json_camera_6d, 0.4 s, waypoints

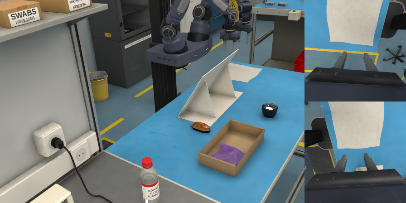R 486 -323 2015, 8 88 46, 78 23 -58, 50. L 612 -406 2150, 8 88 47, -78 -23 58, 50. Base. Camera 880, -8 -88 -47
{"right": {"position": [0.486, -0.323, 2.015], "rotation": [0.618, -0.411, 0.670, 0.781, 0.230, -0.580], "gripper": 0.050}, "left": {"position": [0.612, -0.406, 2.150], "rotation": [-0.615, 0.413, -0.671, -0.784, -0.232, 0.576], "gripper": 0.050}, "base": [0.000, 0.000, 0.000]}

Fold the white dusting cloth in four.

{"right": {"position": [0.504, -0.204, 2.054], "rotation": [0.620, -0.412, 0.667, 0.779, 0.227, -0.584], "gripper": 0.050}, "left": {"position": [0.632, -0.287, 2.188], "rotation": [-0.623, 0.413, -0.665, -0.777, -0.230, 0.586], "gripper": 0.050}, "base": [0.000, 0.000, 0.000]}
